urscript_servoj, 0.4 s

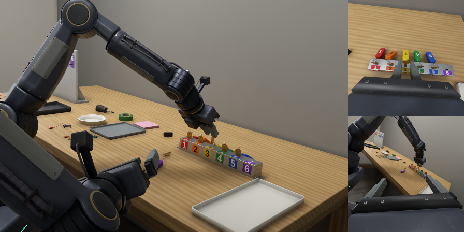R joints 8 33 2 101 64 81 21, 450 -47 151, -8 99 -7, 90 10 43, 110. L joints -1 27 -14 90 -70 41 86, 579 450 91, 42 57 -71, 81 -59 0, 20. Torso joints 373. Camera 626 -637 405, -15 96 -24, 98 17 6
servoj([0.1426, 0.5792, 0.0305, 1.7664, 1.1207, 1.4059, 0.3717]) # right
rq_move(0) # right
servoj([-0.0168, 0.4748, -0.2505, 1.5765, -1.2171, 0.7175, 1.5043]) # left
rq_move(208) # left
set_torso([0.373])

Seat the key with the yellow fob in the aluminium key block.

servoj([-0.0236, 0.4846, -0.2601, 1.5853, -1.2386, 0.7122, 1.5303]) # left
rq_move(255) # left
